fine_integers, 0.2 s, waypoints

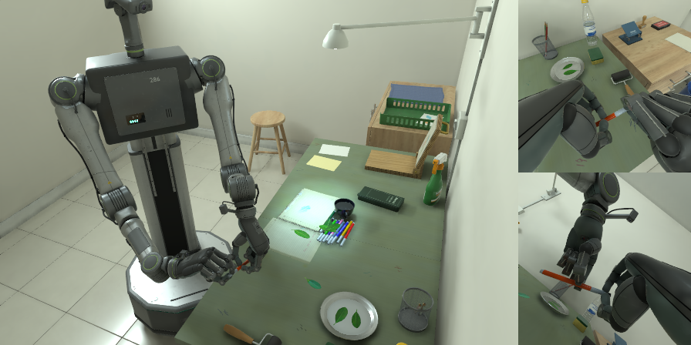R 778 111 897, 59 69 -42, 16 41 90, 0, tips 19 45 127, 22 63 129, 8 54 75, -12 52 67, -26 50 61. L 733 144 874, 1 -49 -87, -77 -56 30, 0, tips 20 -46 127, 22 -66 130, 8 -54 75, -12 -51 67, -26 -50 61. Camera 1549 -54 1738, -80 27 -53, 35 94 -5
77776,11124,89740,6515,22356,13488,0,1943,4483,12715,2237,6324,12932,766,5374,7473,-1237,5154,6653,-2612,4968,6065,73265,14379,87362,24111,-11391,3154,0,1990,-4650,12723,2199,-6607,13010,772,-5395,7539,-1161,-5066,6706,-2609,-5014,6087

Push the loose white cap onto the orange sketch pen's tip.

77184,11742,89481,6516,22360,13506,0,2528,6741,11320,2760,4288,11578,763,5386,7481,-1215,5108,6638,-2539,4923,6110,73435,14097,87584,24085,-11427,3196,0,2438,-6848,11252,2709,-4315,11393,770,-5379,7562,-1167,-5054,6751,-2553,-4982,6113
